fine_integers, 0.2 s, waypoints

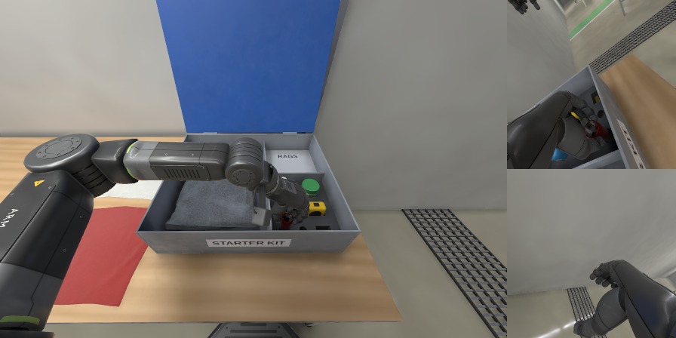R 399 -528 332, 24 -20 -95, 73 -61 31, 78, tips 15 0 124, 21 93 126, 4 93 125, -13 93 122, -27 92 108. L 357 -92 124, 0 0 -100, -10 100 0, 25, tips 15 -25 125, 21 -65 126, 4 -65 125, -13 -59 121, -28 -61 109. Base. Head 0 38. Camera 126 -3 526, 72 0 -69, 0 -100 0
39899,-52830,33173,25876,12004,1930,7829,1459,-18,12446,2119,9329,12554,401,9294,12536,-1272,9334,12204,-2687,9223,10804,35725,-9218,12358,-1504,31372,-19,2516,1492,-2516,12477,2137,-6531,12582,379,-6533,12540,-1258,-5863,12140,-2761,-6073,10901,0,0,0,13,6646

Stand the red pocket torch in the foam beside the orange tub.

39914,-52849,33154,25875,12003,1932,7832,1464,-9,12448,2118,9347,12552,405,9312,12537,-1269,9352,12203,-2745,9504,10681,35718,-9219,12360,-1505,31371,-16,2714,1492,-2416,12477,2138,-6731,12582,379,-6733,12540,-1258,-6063,12140,-2761,-6273,10901,3,-1,-2,30,6638
